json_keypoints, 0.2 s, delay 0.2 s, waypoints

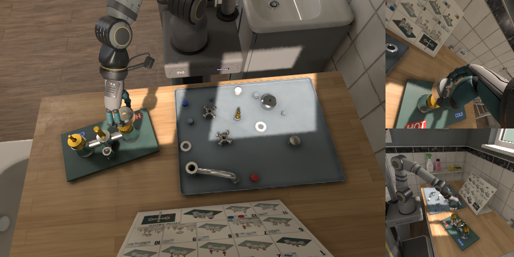R 416 -201 1009, 0 0 -100, 93 -37 0, 44, tips 13 12 104, 20 69 105, 5 68 105. Base. Camera 747 -16 1600, -42 0 -91, 7 100 -3
{"arm": {"points": [415.9, -201.5, 1129.0, 386.2, -189.2, 1009.0, 446.1, -213.1, 1009.0], "thumb": [12.9, 11.6, 104.3], "index": [20.4, 68.8, 105.4], "middle": [5.1, 68.5, 105.1]}, "base": [0.0, 0.0, 0.000]}

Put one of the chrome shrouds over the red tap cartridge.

{"arm": {"points": [408.0, -223.1, 1117.5, 385.8, -212.0, 997.5, 430.5, -234.7, 997.5], "thumb": [15.6, 32.6, 100.3], "index": [19.2, 57.3, 104.2], "middle": [5.1, 59.2, 103.2]}, "base": [-0.3, 0.0, 0.000]}
